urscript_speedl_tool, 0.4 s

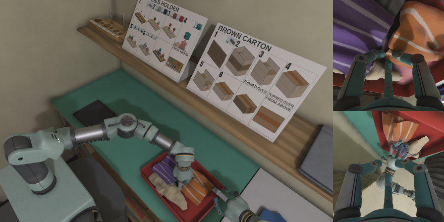R 269 854 372, -36 54 76, -90 1 -43, 35, tips 0 -26 147, 22 13 146, -22 12 146. L 140 1014 492, 6 100 -6, 97 -4 23, 20, tips 0 18 146, 16 -9 146, -16 -9 146. Base. Camera 1043, 4 71 70, 100 -6 0

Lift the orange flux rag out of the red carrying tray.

speedl(in_tool([0.000, 0.000, 0.000, 0.00, 0.00, 0.00]), a=5) # right
rq_move(192) # right
set_thumb([0.000, 0.000, 0.000]) # right
set_index([0.000, 0.000, 0.000]) # right
set_middle([0.000, 0.000, 0.000]) # right
speedl(in_tool([-0.007, 0.004, 0.008, -0.09, -0.17, 0.00]), a=5) # left
rq_move(218) # left
set_thumb([0.000, 0.000, 0.000]) # left
set_index([0.000, 0.000, 0.000]) # left
set_middle([0.000, 0.000, 0.000]) # left
set_base([0.000, 0.000, 0.000])
